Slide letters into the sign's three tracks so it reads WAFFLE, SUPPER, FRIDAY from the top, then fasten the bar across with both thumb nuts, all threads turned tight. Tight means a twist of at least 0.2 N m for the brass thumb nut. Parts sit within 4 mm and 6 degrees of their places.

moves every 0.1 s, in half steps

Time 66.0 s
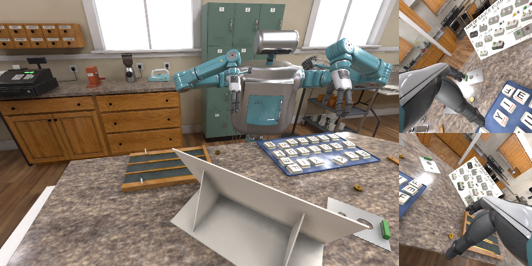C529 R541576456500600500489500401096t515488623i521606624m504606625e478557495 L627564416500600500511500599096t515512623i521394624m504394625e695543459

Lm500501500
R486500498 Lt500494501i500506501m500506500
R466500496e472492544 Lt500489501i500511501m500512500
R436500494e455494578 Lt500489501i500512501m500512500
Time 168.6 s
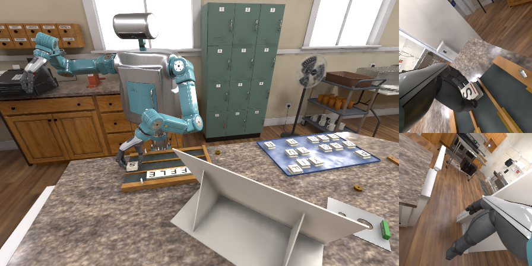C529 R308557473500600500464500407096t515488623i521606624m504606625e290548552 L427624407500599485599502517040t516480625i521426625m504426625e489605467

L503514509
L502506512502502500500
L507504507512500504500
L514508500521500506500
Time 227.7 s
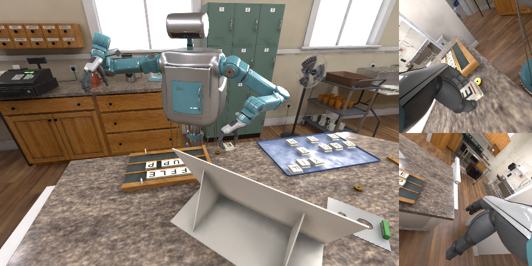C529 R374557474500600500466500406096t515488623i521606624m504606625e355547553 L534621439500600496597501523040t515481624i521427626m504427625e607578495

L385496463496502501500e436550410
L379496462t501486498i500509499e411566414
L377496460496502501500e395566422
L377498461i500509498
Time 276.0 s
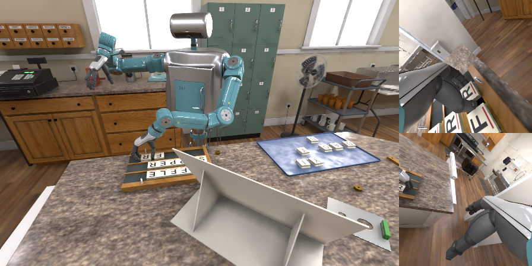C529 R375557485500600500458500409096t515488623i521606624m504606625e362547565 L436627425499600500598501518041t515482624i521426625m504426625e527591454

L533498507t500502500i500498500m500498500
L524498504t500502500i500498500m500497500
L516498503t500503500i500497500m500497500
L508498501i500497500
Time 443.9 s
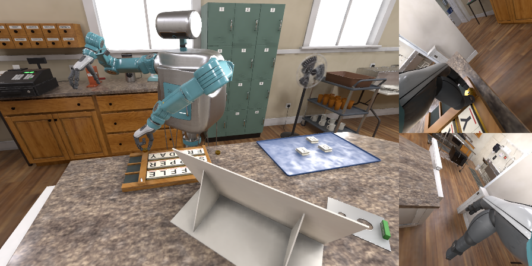C529 R355557486500600500442500418096t515488623i521606624m504606625e356547567 L433622435500600500599500512008t515469624i516437625m507455563e509533405

hold
hold
L500500500500524500500
L500500500500550498500e495468505
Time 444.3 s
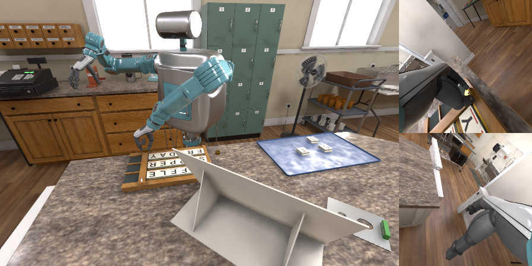C529 R355557486500600500442500418096t515488623i521606624m504606625e357547567 L433622435500600500600500500008t515469624i516437625m507455563e509532406

L500500500500562498500
L500500500500558500500
L500500500500534500500
L500500500500512500500
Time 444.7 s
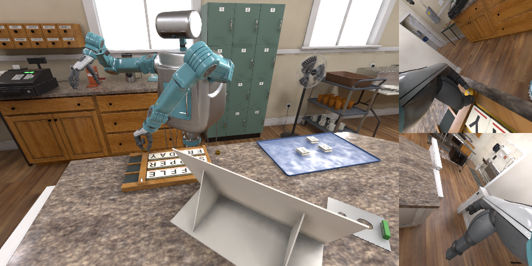C529 R355557487500600500442500418096t515488623i521606624m504606625e357547567 L433622435500600500595500468008t515469624i516437625m507455563e501521410

hold
hold
L500500500
hold
Le505506497
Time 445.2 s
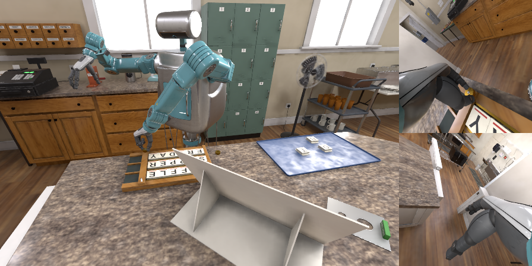C529 R355557486500600500442500418096t515488623i521606624m504606625e357547567 L433622435500600500594500467008t515469624i516437625m507455563e501520411

Le516512490
Le518518489
Le520524487
Le531532483
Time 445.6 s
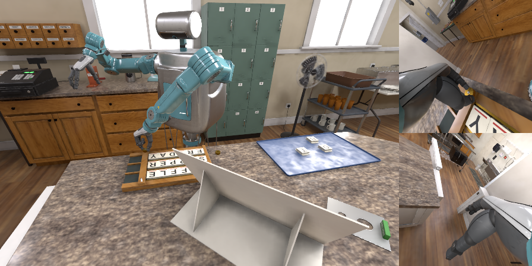C529 R355557486500600500442500418096t515488623i521606624m504606625e356548567 L433622435500600500594500467008t515469624i516437625m507455563e504524408

Le535544482
Le537558482
Le539562484
L500500502e538564488
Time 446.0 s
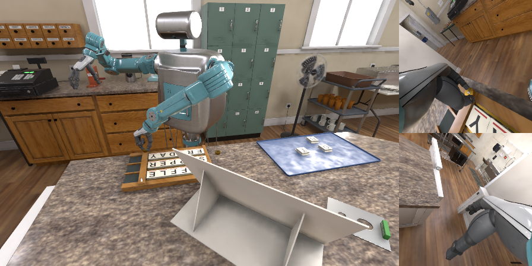C529 R355557487500600500442500418096t515488623i521606624m504606625e356548567 L433622435500600500594500467008t515469624i516437625m507455563e512536404

Le535570494
L502500500500516500500e523548498
L500500500500540500500e504532501
L500500500500556500500
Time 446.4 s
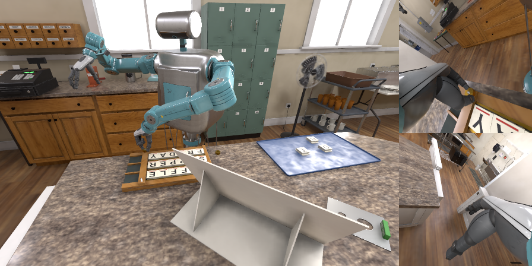C529 R355557487500600500442500418096t515488623i521606624m504606625e356548567 L433622435500600500587499450008t515469624i516437625m507455563e517546403

L500500500502562500500
L500500502502546500500t505468486i506533484
L500498502500522500500
hold
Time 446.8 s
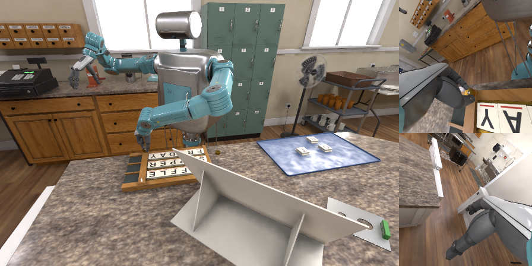C529 R355557486500600500442500418096t515488623i521606624m504606625e356548567 L433622435500600500570500429008t516469624i515437625m507455563e515552404

hold
L500500500500524500500
L500500500500550500500
L500500500500560500500
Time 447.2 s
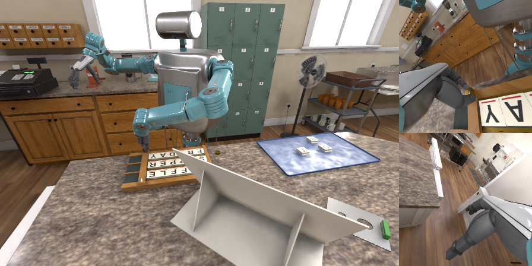C529 R355557486500600500442500418096t515488623i521606624m504606625e356548567 L433622435500600501552500415008t517469624i515437625m507455563e512554405

L500500500500558500500
L500498500500536500500e470500509
L502498500498514500500t500468486
hold
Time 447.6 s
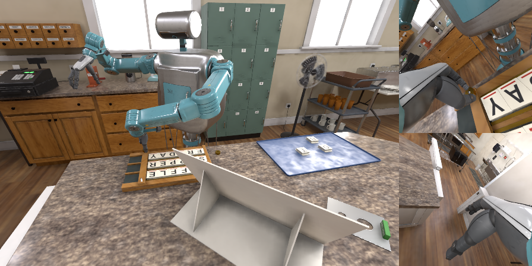C529 R355557486500600500442500418096t515488623i521606624m504606625e356548567 L433622435500600500532500405008t519469624i515437625m507455563e505556407

L502500500
L502500500500502500500
L502500500500516500500
L500500500500530500500t498468486
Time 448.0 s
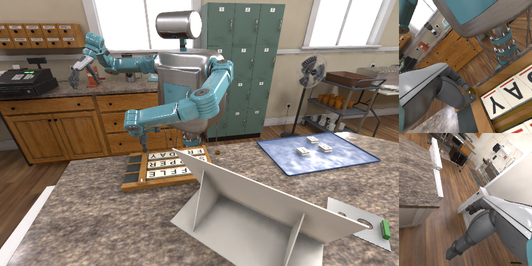C529 R355557486500600500442500418096t515488623i521606624m504606625e356548567 L433622435500600501527501404008t519469624i515437625m507455563e504556408

L500500500498538500500
L500500500498538500500
L500500498500524500500
hold
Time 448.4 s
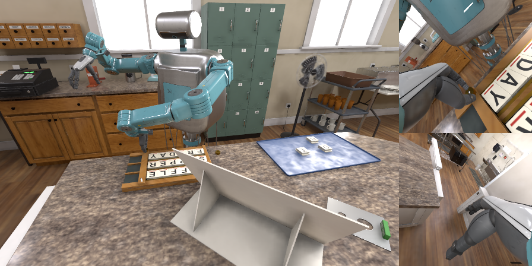C529 R355557487500600500442500418096t515488623i521606624m504606625e356548567 L433622435500600501504501400008t519469624i515437625m507455563e498557410

Lt497469486
hold
L500498500
hold
L500500500500504500500t496469486i507534483
L500500500500514500500
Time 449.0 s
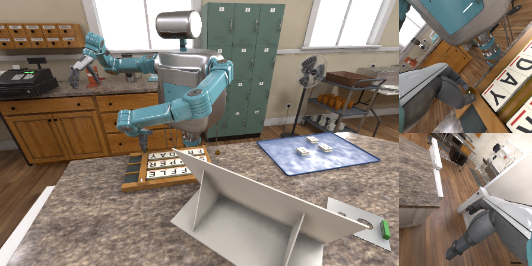C529 R355557486500600500442500418096t515488623i521606624m504606625e356548567 L433622435500600501502501400008t519469624i515437625m507455563e498557411

L500498500500522500500
L498500498498528500500
L498500498498528500500t495469486e469492513
L500498498500518500500
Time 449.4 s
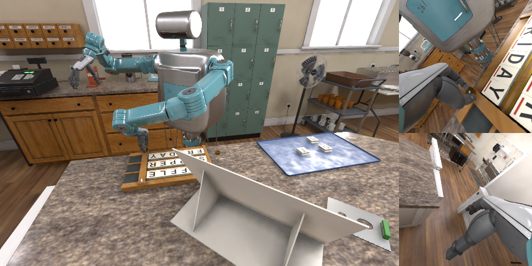C529 R355557487500600500442500418096t515488623i521606624m504606625e356548567 L432622435500600500484500401008t519469624i515437625m507455563e493557413

hold
hold
Lt494469486
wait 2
Lt495484495i503518494
Lt501500500i500501500
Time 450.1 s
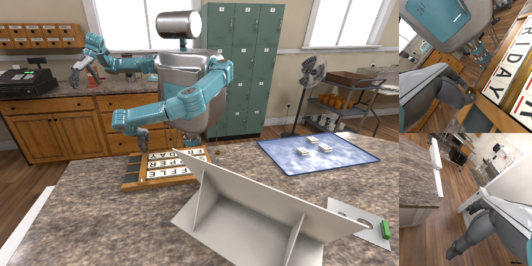C529 R355557487500600500442500418096t515488623i521606624m504606625e356547567 L433622435500600501483501401008t519469624i515436625m507455563e492556413

L500496498t500501500i500499500
L500496500t500501500i500499500
L500496500t499502500i500499500
Lt499503500i500499500
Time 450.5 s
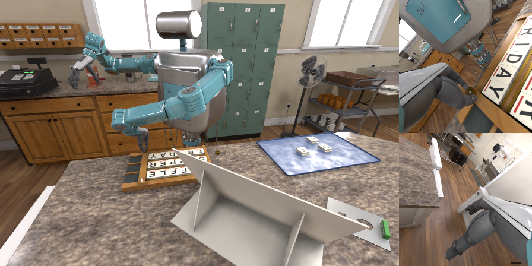C529 R355557486500600500442500418096t515488623i521606624m504606625e356547567 L433621435500600500482500402012t520471624i515433626m507455563e492556413

Lt498507500i500495499m500500502
Lt497506500m500500506
Li500497500
L500500500500494500500t498501500i501500500m499500506
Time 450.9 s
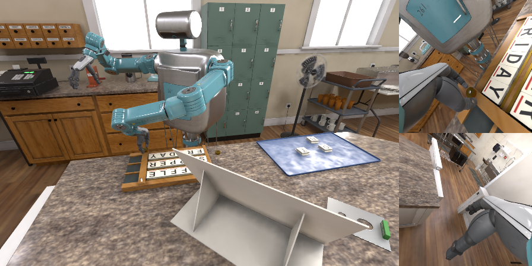C529 R355557486500600500442500418096t515488623i521606624m504606625e356547567 L432621434500600500482500402020t517477624i515429625m507456568e492556413

L502502502500464500500i500501500m499501505
L504502503500432500500i500501500m500501504
L506500501500416500500m500500502e579492466
L504500501500412500500m500500502
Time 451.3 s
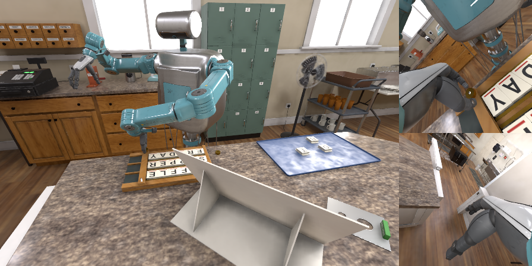C529 R355557486500600500442500418096t515488623i521606624m504606625e356548567 L433622435500600500524500403020t516477624i515429625m506457573e503556408

L500500502500412500500
L500500502500414500500e558470483
L500500500500424502500t499499500
L500500500500432502500
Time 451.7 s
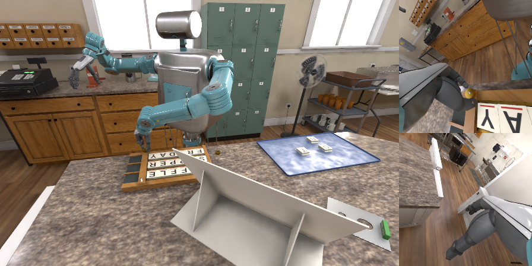C529 R355557486500600500442500418096t515488623i521606624m504606625e356548567 L433622435501600499572499430019t516477624i515429625m506457574e515550404

L502500500502436500500
L502498502502438500500e521496497
L502500502502440500500e528540501
L500500500500434500500
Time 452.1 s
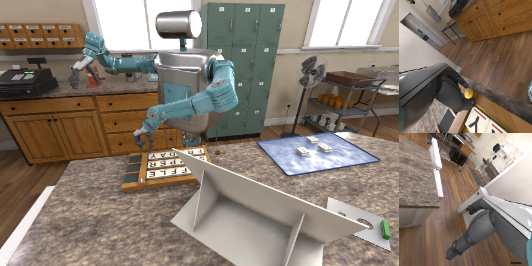C529 R355557486500600500442500418096t515488623i521606624m504606625e356547567 L433621435501600500595499470018t515476624i515429625m506457574e520549403

L498500498498422500500
L496498497498428502500
L496500499499454504500
L498504500500478502500
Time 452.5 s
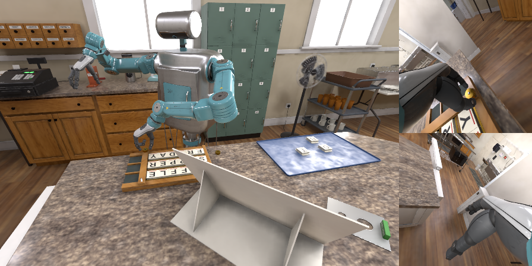C529 R355557487500600500442500418096t515488623i521606624m504606625e356548567 L433621435500600500598500521018t515476624i515429625m506457574e520559405

hold
L500502500
hold
hold
Lt500496500i500505500
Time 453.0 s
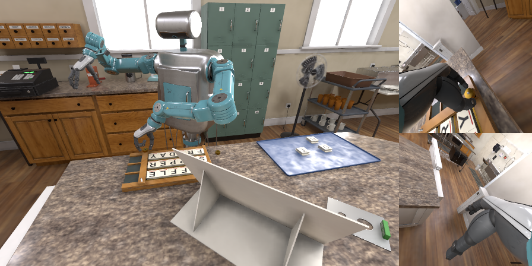C529 R355557486500600500442500418096t515488623i521606624m504606625e356548567 L433622435500600500597500524018t515476624i515429625m506457574e520560405

hold
Lt500496500i500505500
Lt500497500i500505500
Lt500497500i500505500
